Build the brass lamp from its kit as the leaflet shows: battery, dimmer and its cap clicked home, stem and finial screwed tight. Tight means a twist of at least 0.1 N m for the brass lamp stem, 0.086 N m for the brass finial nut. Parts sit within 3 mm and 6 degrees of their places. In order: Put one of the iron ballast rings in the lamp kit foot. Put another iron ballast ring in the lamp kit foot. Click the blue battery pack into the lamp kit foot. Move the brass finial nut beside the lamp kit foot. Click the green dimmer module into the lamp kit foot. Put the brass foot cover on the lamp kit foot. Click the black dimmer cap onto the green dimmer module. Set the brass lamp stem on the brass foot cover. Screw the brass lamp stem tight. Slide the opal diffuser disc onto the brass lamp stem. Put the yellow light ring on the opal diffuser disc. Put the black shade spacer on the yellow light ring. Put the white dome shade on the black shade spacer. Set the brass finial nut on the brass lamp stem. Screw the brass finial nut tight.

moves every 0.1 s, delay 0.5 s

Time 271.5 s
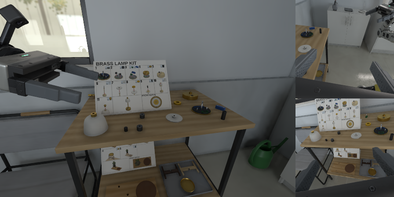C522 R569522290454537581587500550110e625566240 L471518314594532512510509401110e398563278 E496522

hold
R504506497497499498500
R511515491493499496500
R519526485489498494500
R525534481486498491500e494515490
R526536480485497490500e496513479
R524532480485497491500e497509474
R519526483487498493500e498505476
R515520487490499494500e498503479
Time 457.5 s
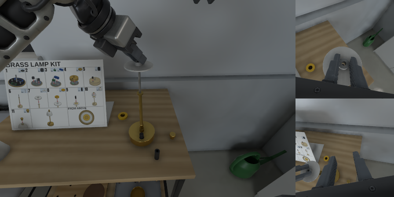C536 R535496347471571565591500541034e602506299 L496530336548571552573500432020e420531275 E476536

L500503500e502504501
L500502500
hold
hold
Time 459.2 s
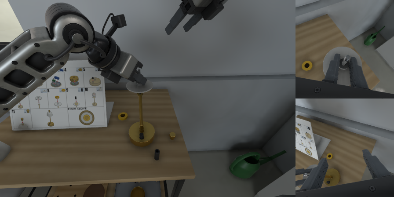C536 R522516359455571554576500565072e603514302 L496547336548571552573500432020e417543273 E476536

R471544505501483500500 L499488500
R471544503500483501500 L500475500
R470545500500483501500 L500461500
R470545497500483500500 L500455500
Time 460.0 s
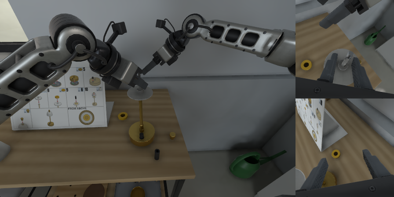C536 R497555370433571523532500595072e590524316 L496545336548571552573500432030e417540274 E476536

R473543491500484500500 L453487479
R475541491501484500500 L453490478
R479538492501486500500 L452492478
R483533494500488500500 L452493478
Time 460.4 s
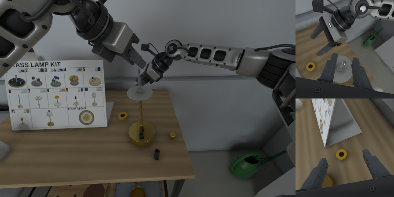C536 R484574368430571505507501600072e578533322 L492529335548571552573500432030e415532273 E476536

R488527496500491500500 L452495478
R493520497500493500500 L452497478
R497511498 L453499479
L456499480
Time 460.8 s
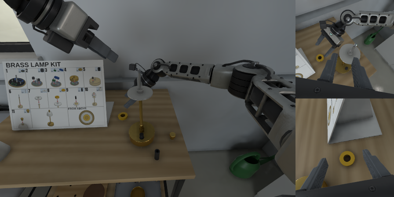C536 R474590364430571490486500599072e568541325 L476524327548570552573500432030e405534267 E476536

L462499483
R500500501500500500500 L469500486
R500500501 L482500492
hold
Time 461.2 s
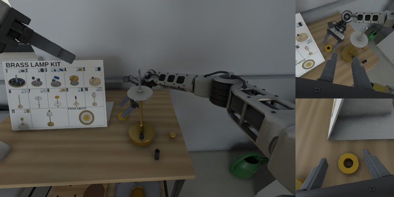C536 R469602362432571480472501596072e558549325 L455522318548570552573500432030e393536255 E476536

L500500500
hold
R500501500
R500508501
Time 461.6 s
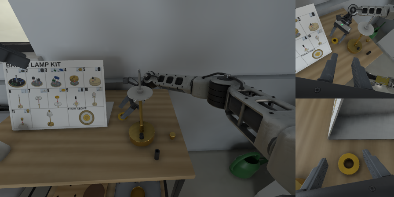C536 R468603362433571479471500596072e557549325 L439522310548570552573500432030e385539244 E476536

R499514502
R499515502
R499512501
R500507500501499500500
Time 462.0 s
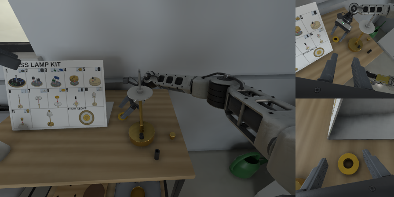C536 R468603362433571479471500596072e557549325 L437522309548571552573500432030e384539243 E476536

hold
hold
R500500501500501500465
hold
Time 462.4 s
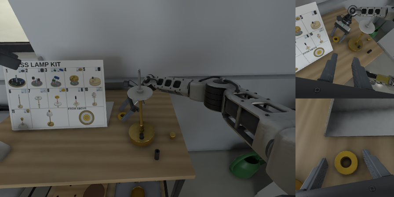C536 R468608363433571479471500596072e555552325 L437522309548571552573500432030e385539243 E476536

hold
hold
hold
R500500500500500500491
